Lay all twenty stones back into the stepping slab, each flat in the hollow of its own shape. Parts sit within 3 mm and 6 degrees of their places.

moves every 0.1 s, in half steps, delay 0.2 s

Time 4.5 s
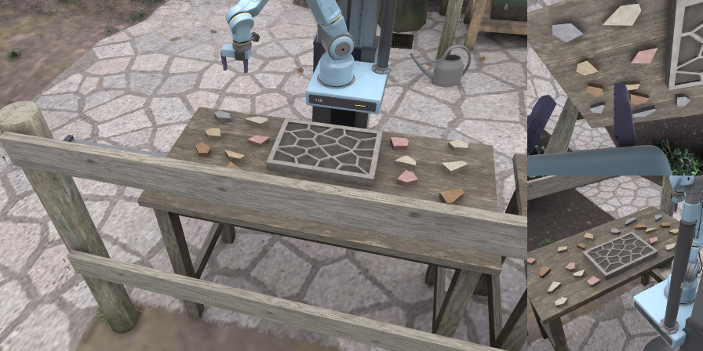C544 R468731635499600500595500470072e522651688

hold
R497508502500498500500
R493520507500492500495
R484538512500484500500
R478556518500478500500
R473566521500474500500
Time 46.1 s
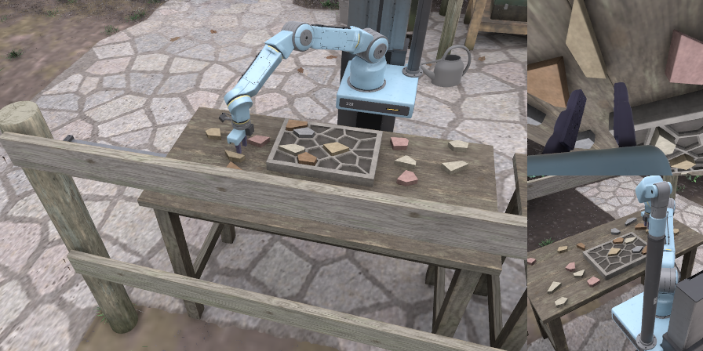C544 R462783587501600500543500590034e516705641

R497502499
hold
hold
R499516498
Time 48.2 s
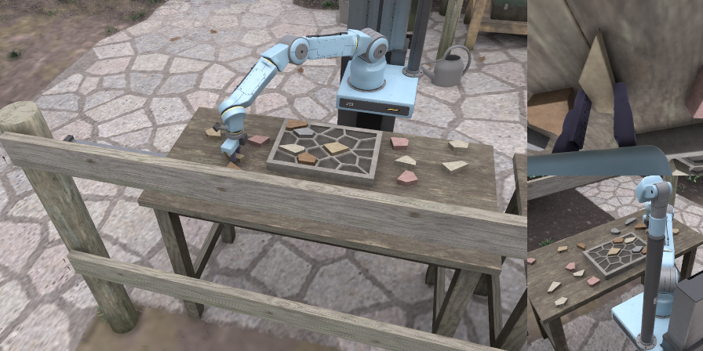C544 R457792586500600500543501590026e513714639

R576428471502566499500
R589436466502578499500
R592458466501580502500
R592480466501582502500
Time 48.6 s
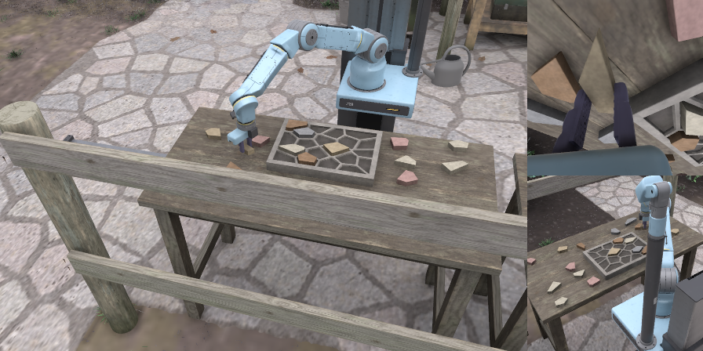C544 R471777581500600500575501566026e521699637

R594492465502584499500
R595498464502584499500
R594500465500582500500
R595500464500584500500
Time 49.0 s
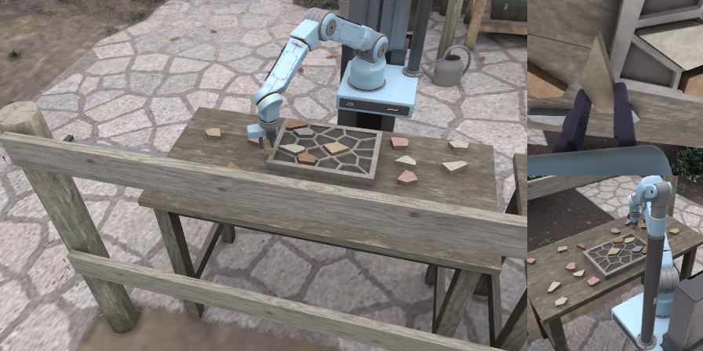C544 R492774574500600500600500509026e536687631

R594500465500582500500
R593498463501582502500
R594498465503584501500e584490462
R592500466502582499500
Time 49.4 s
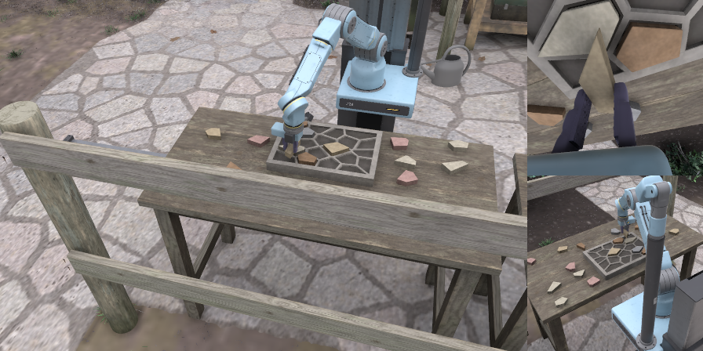C544 R510774568500600500590500455026e551682624

R595500464500582500500
R594500465500582500500
R591504465500580500500
R588510467500578500500
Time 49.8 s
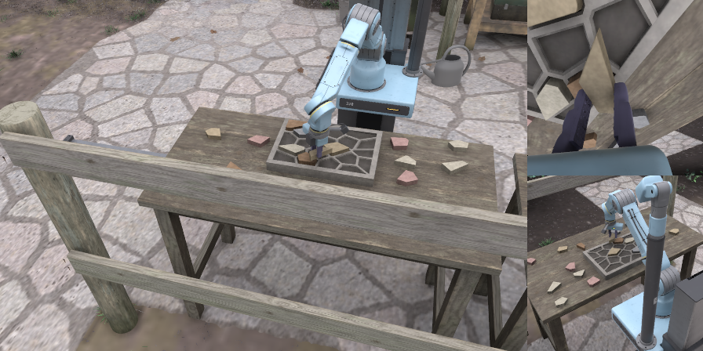C544 R534774559500600500538500408026e570680617

R584512469500574500500
R562510478500554500500
R538506486500534500500
R516502495500516500500
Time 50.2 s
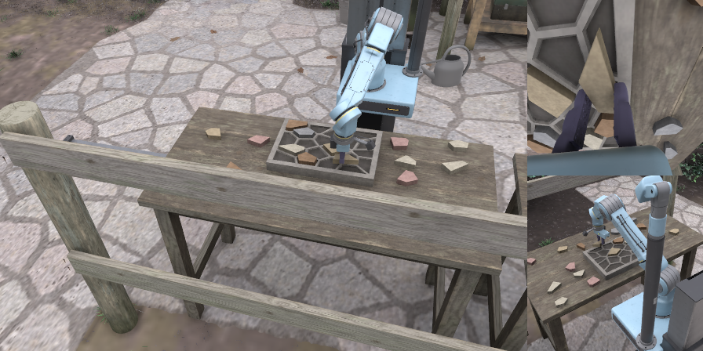C544 R553776552500600500482500402026e587682611

hold
hold
R500500500500500500500
hold
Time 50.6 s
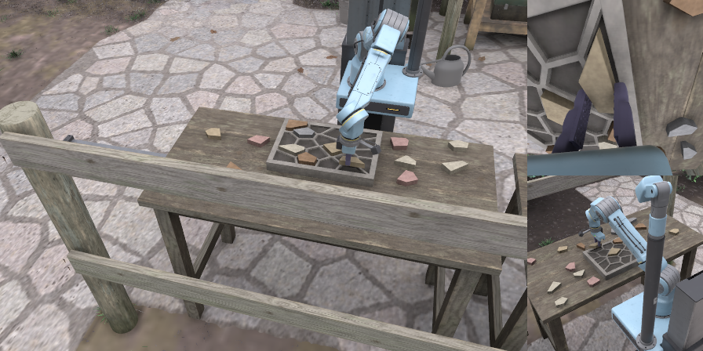C544 R556776551500600500472500404026e592683610

hold
R500512500
R501524502499500498500
R501530502
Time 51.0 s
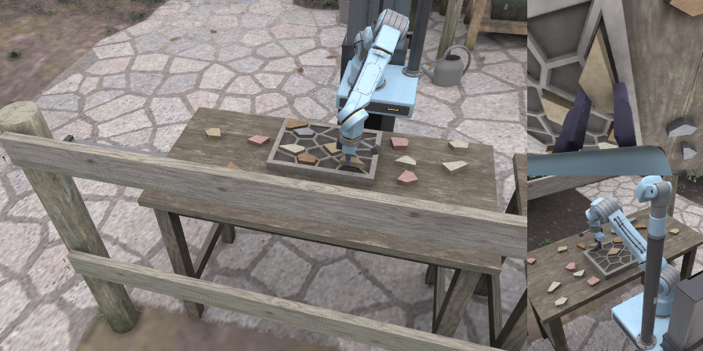C544 R556777551500600500472500404026e592683610

R500526500
R502522499
R500514500
R501508502
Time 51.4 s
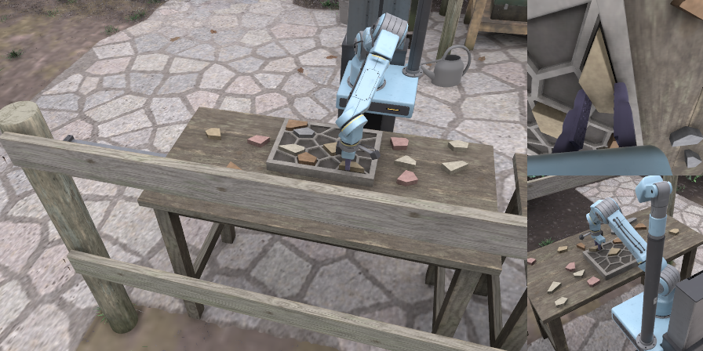C544 R556783551501600500472500404026e591686608

hold
hold
R500500500500500500510
R500500500500500500503
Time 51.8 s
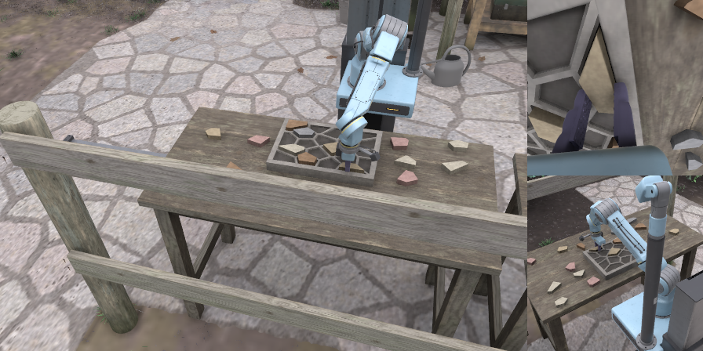C544 R556784551501600500472500404026e591687608

hold
hold
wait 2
R499478498
R501460494500494500500
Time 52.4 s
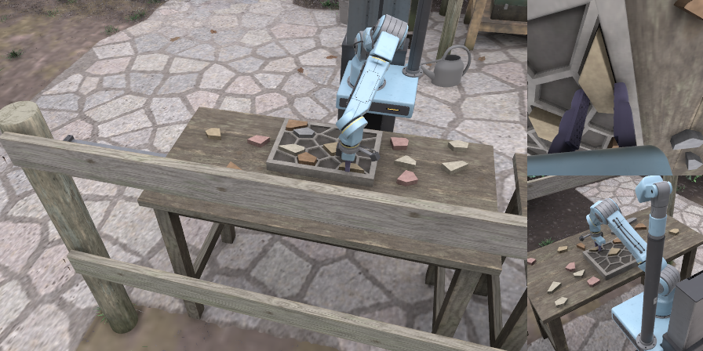C544 R556784551501600500472500404029e591687608

R505466490498474501500
R510486482498452501540
R515496474499430503540
R520498468499412506540
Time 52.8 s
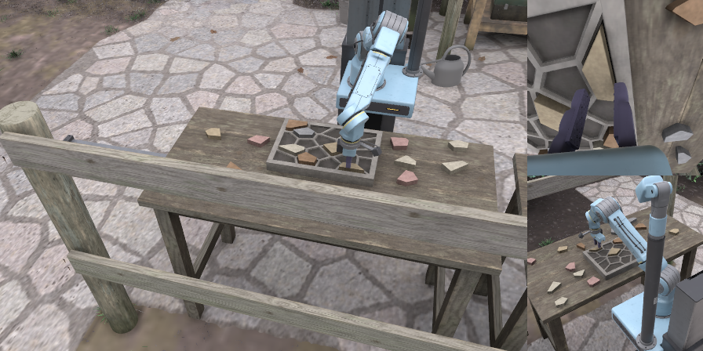C544 R557779550501600499476499403029e591684610

R521500466499408506533
R521500466500404507500
R521500466500404507500
R523500465501404506500
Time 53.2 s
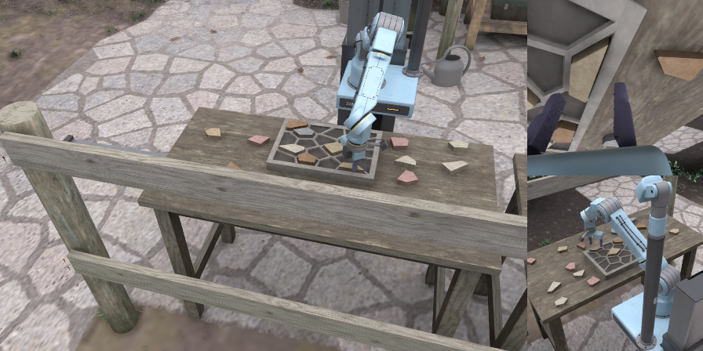C544 R560778545498600498532499405059e588685609

R520500464503404508500
R520502464503404508500
R521500466503406508500
R519500467504406510500
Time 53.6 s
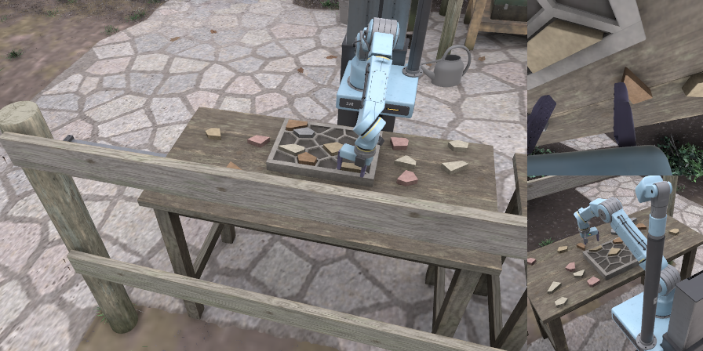C544 R565778536494600496591504459072e585688607

R521500466505404508500
R521500466506406510500
R519502467506408510500
R523500465506404510500
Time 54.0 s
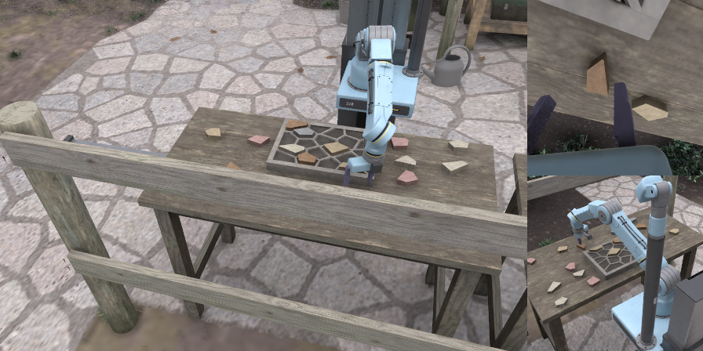C544 R570778528491599494594510532072e582693605

R521500466507404512500
R519500467509406511500
R521504466510406513500
R520508464510406513500
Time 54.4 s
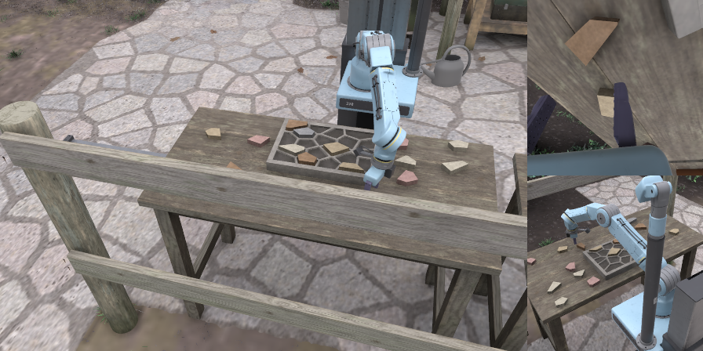C544 R575778521488599491549514586072e582699601

R521520466510406513500
R519534469510412513500
R514534477509434511500
R511524484507456507500
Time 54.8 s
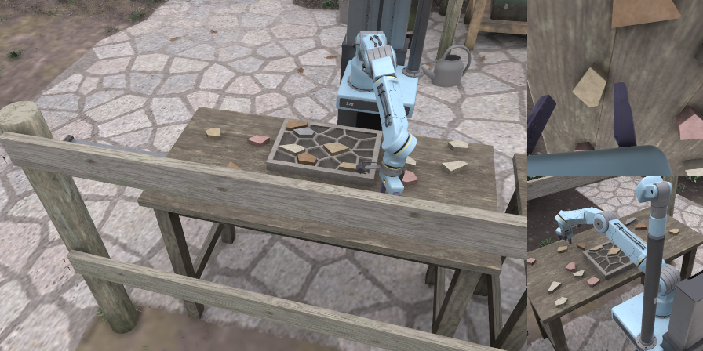C544 R580780513485598489479507597072e584709597

R505512492504478502500
R501504497
hold
hold
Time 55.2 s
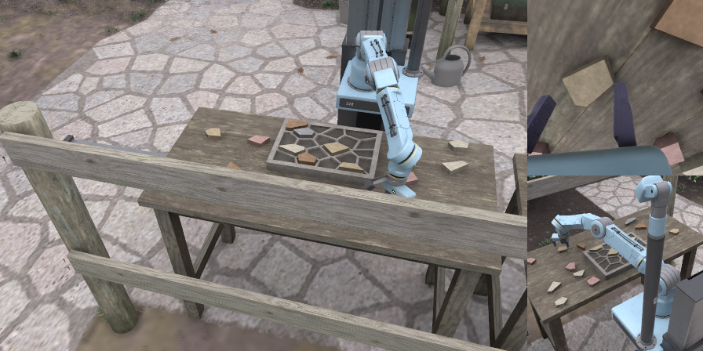C544 R582785510483598489445500583072e586717594

R500516500498500501500
R500530500
R500530500
R500522500500500500460
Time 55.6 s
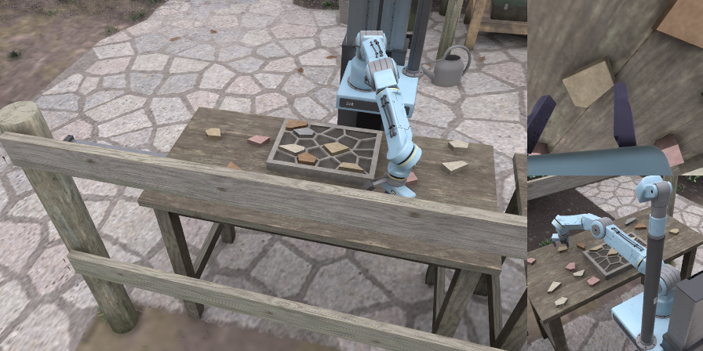C544 R582786509483598488445500583072e586717594

R502512499500500500460
R502504496500500500460
R501498497500500500460
R499498498500500500490
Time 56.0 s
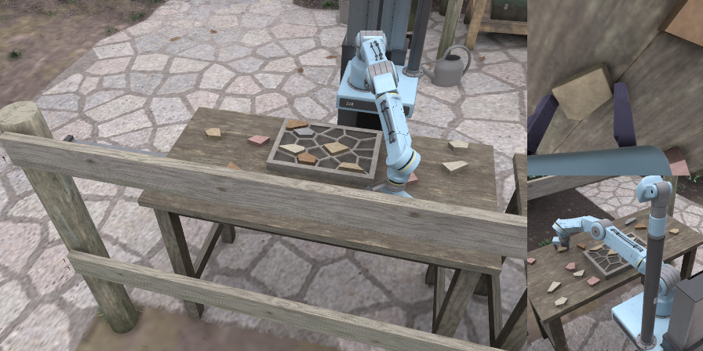C544 R582792509483598488445500583063e586720594

R500498500500500500490
R500500500500500500490
hold
hold
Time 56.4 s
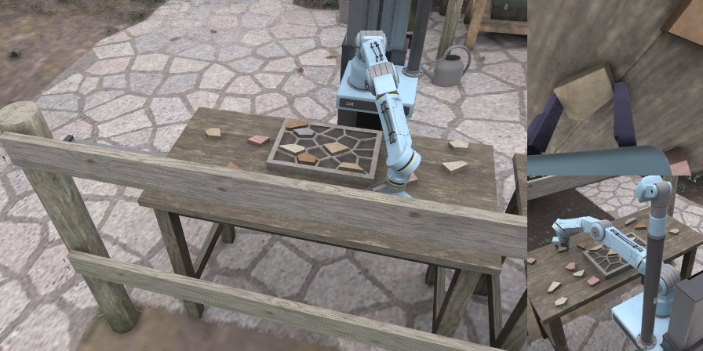C544 R582792509483598488444500583059e586721593

hold
R492474510500516500500
R483446522500534500500
R471424537498556501500
R461422550500578500500
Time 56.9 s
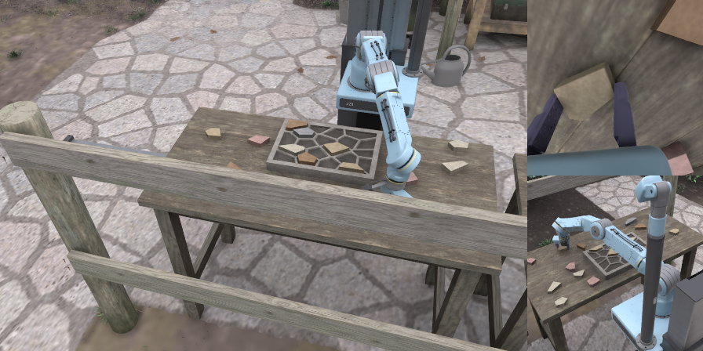C544 R581788510482598490452500588059e586719594

R453442557500590500500
R453472560500594500500
R455494561503594501500
R455498561503592501500
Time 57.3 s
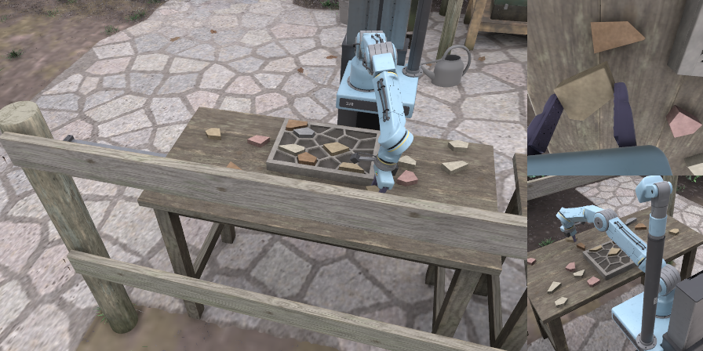C544 R572774521479598501509501600059e584705599

R454500559501592502500
R455500561500594500500
R459500559500594500500
R458498557500592500500
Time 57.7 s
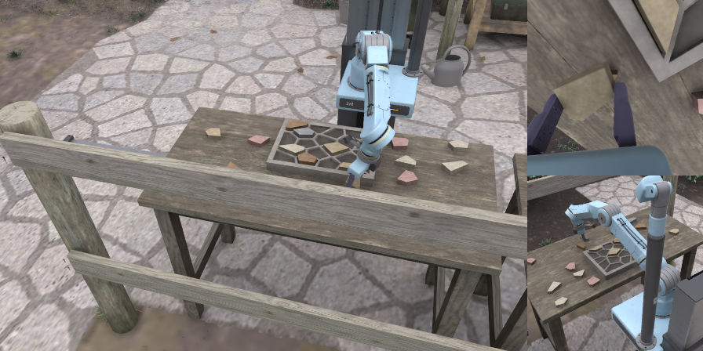C544 R562774535485598515572500569059e580698602

R458500557501592502500
R456498558501594502500
R458498554500592500500
R458498554500592500500
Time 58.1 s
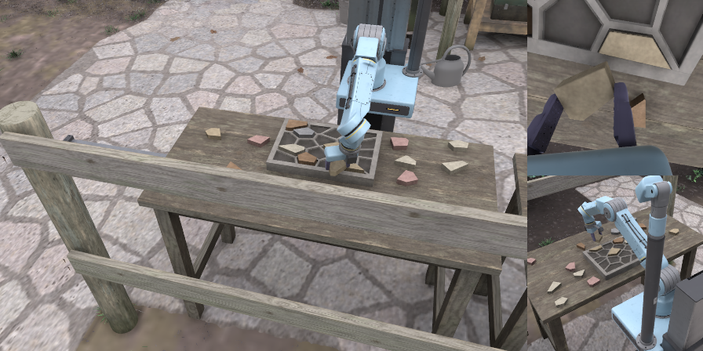C544 R553774546497598521599500513059e574692607

R458500554500592500500
R456502554500594500500
R456504554500592500500
R458508550502586499500
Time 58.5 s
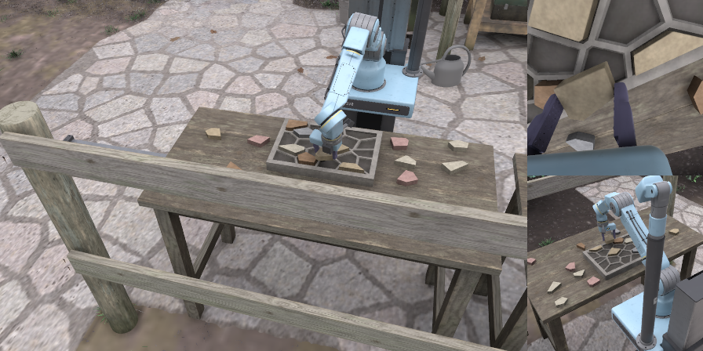C544 R543774559513598516579499438059e569685613

R470506535502564499500
R479506523501540502500
R490502511501520502500
hold
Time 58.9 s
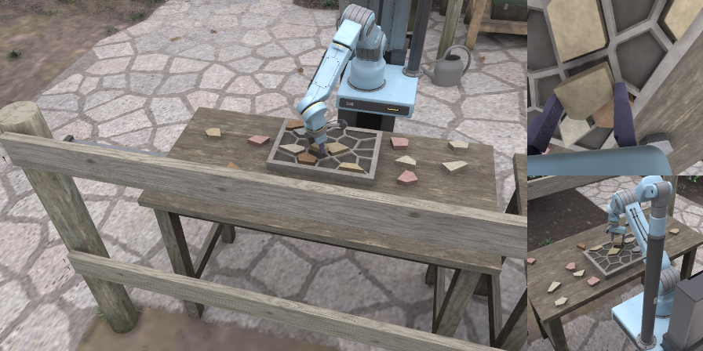C544 R535776568521598506533499406059e565681618

R500500500500500500500
hold
hold
R500512500
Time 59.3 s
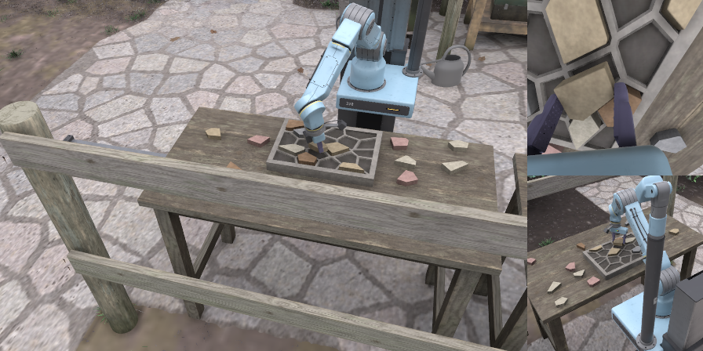C544 R534776569521598505527499404059e565680618

R500524500498500501500
R500530500
R500528500
R500524500
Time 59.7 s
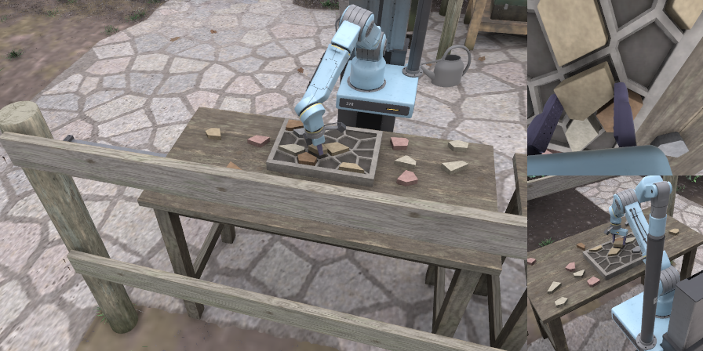C544 R534780569520598504528499404059e565681617

R500514500
R501506502
hold
hold
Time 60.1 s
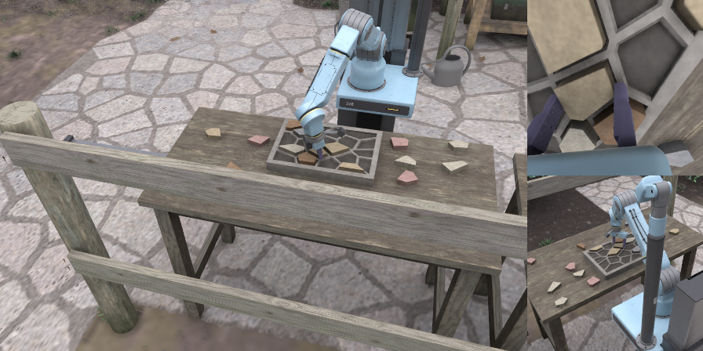C544 R534784569520598505528499404059e564684616

R500502500500500500510
R500502500500500500503
hold
hold
hold
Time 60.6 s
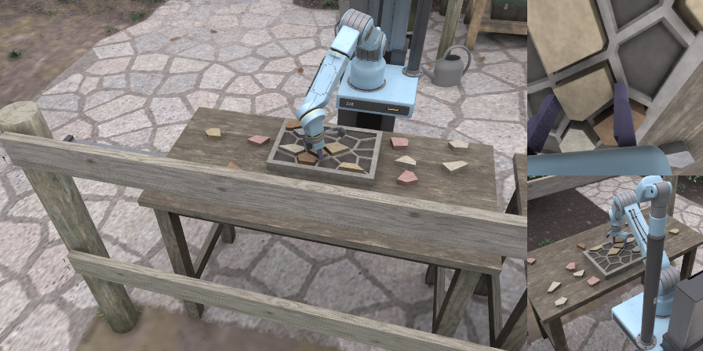C544 R534784569520598505528499404067e564684615

hold
hold
R500478500
R501460494498498501500
R512460481497486502500
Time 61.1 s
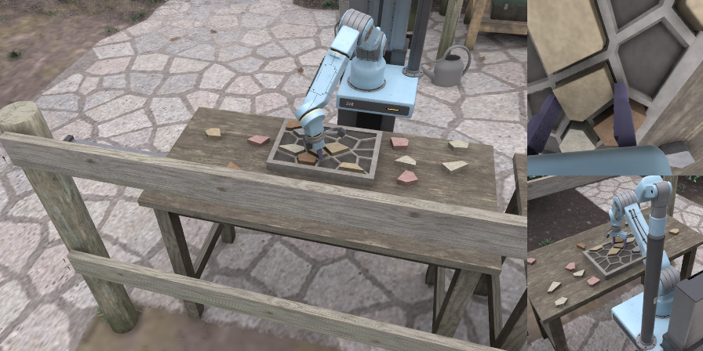C544 R534784569520598505528499404062e564684615

R525476461494472501484
R541488437490456504500
R552498421488442507500
R559502409487434510500
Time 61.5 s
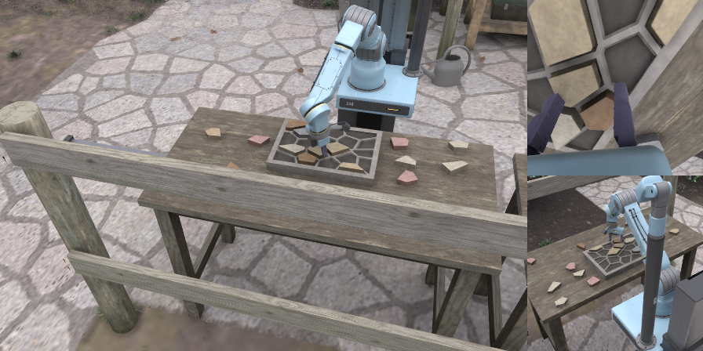C544 R538776563518598504542496409057e566681617

R561502405489432509500
R561506408491430508500
R559516409492432510500
R559530409492434510500
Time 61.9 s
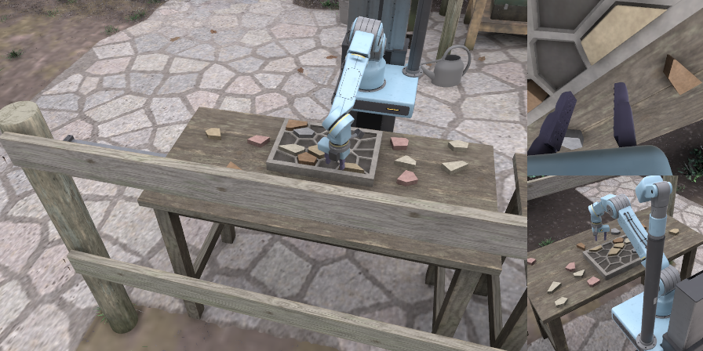C544 R551776544510599503581494441046e572688610

R556540416494438509500
R541536437495452508500
R525526461496470505500
R512512481498486501500
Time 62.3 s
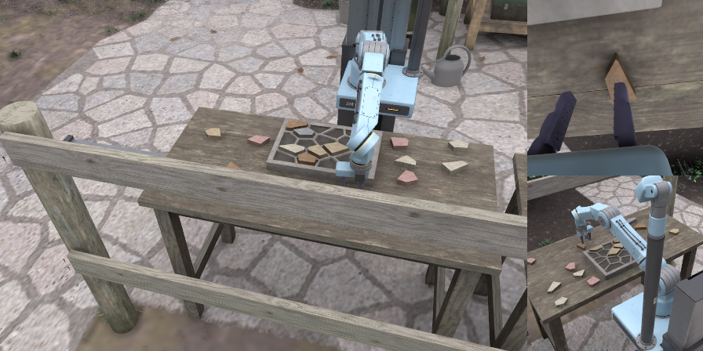C544 R564783525502600501599498486046e578703600

hold
hold
hold
hold
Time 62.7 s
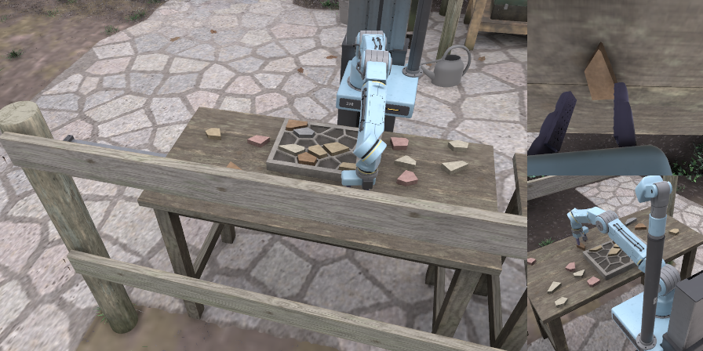C544 R566785521500600500600500496046e580710597

hold
R500516500498500501500
R500532500498502501500
R500532500
R500520500500500500460
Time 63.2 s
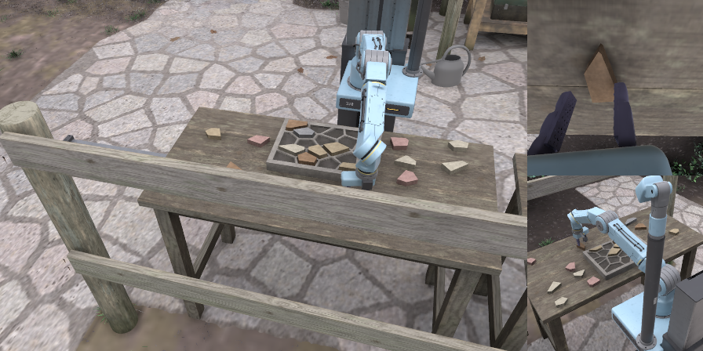C544 R566788521500600499600500496046e580710597

R497508499500500500460
R497502499500500500460
R497502499500500500462
R498500501
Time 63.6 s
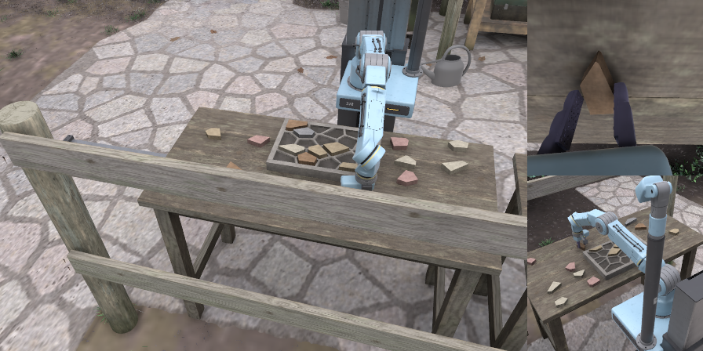C544 R566791521500600499600500495037e579713596

hold
hold
hold
hold
R503478517500488500500
